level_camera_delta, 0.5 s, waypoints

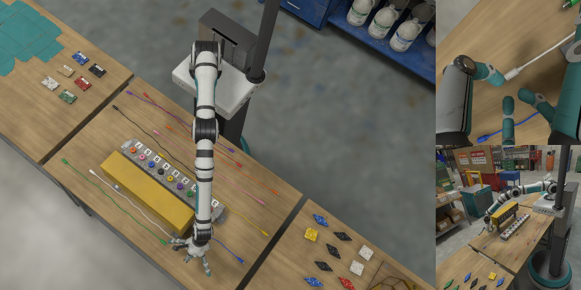R 2 1909 359, -12 98 -15, 62 19 76, 28, tips 0 -22 132, 112 -37 129, 13 18 133, -13 18 133, -111 -36 131. Base. Camera 1965, 5 90 42, 100 -6 0

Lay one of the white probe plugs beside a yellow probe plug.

R498554501500500500499t500500500i500500500m500499500r500499500l498499498 B500500500
